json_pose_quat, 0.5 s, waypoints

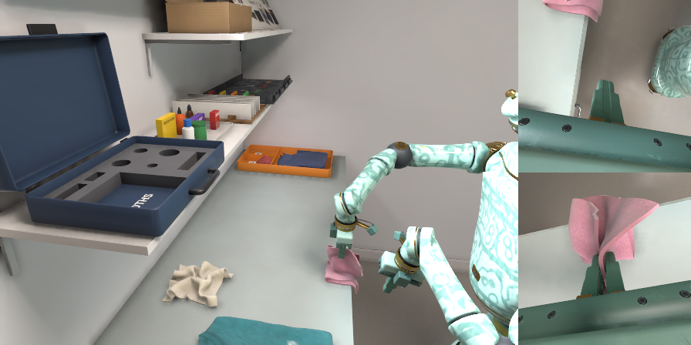R 549 -41 897, 1 -18 -98, 0 98 -18, 6. L 421 122 909, 22 -28 -93, -97 1 -24, 0. Base. Camera 611 1006 1606, 19 -91 -38, -98 -20 0
{"right": {"position": [0.549, -0.041, 0.897], "rotation": [0.004, 0.001, 0.996, -0.088], "gripper": 0.006}, "left": {"position": [0.421, 0.122, 0.909], "rotation": [0.015, 0.679, -0.712, 0.180], "gripper": 0.000}, "base": [0.000, 0.000, 0.000]}

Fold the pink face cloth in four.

{"right": {"position": [0.548, -0.074, 0.926], "rotation": [0.001, 0.001, 0.999, -0.037], "gripper": 0.007}, "left": {"position": [0.421, 0.121, 0.909]}}
